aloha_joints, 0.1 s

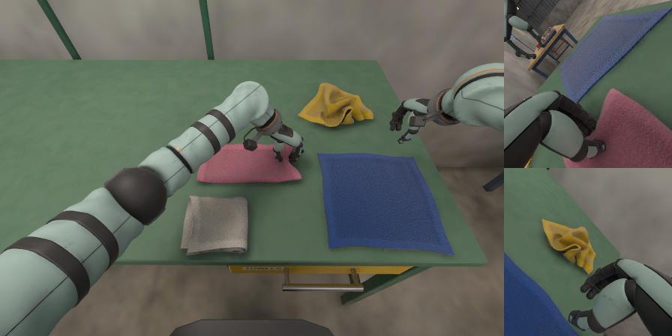R joints 54 79 -46 105 80 -70 64, 554 -343 934, 0 0 -100, 100 0 0, 28, tips 13 19 104, 18 60 105, 4 59 105. L joints 70 4 -35 48 92 -84 -28, 556 -93 837, 0 0 -100, 0 100 0, 16, tips 13 -23 105, 18 -51 106, 3 -52 106. Torso joints 227. Base. Head 0 45. Camera 148 -2 1342, 60 0 -80, 0 -100 0
[1.220, 0.077, -0.619, 0.843, 1.607, -1.465, -0.490, 0.20, 0.013, -0.023, 0.105, 0.018, -0.051, 0.106, 0.003, -0.052, 0.106, 0.936, 1.378, -0.800, 1.837, 1.390, -1.221, 1.121, 0.34, 0.013, 0.019, 0.104, 0.018, 0.060, 0.105, 0.004, 0.059, 0.105, 0.227, 0.000, 0.000, 0.000, 0.000, 0.784]

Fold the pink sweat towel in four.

[1.214, 0.082, -0.618, 0.848, 1.608, -1.468, -0.491, 0.08, 0.013, -0.028, 0.105, 0.018, -0.044, 0.106, 0.003, -0.047, 0.105, 0.937, 1.377, -0.800, 1.836, 1.390, -1.221, 1.120, 0.34, 0.013, 0.019, 0.104, 0.018, 0.059, 0.106, 0.004, 0.059, 0.105, 0.227, 0.000, 0.000, 0.000, 0.000, 0.787]
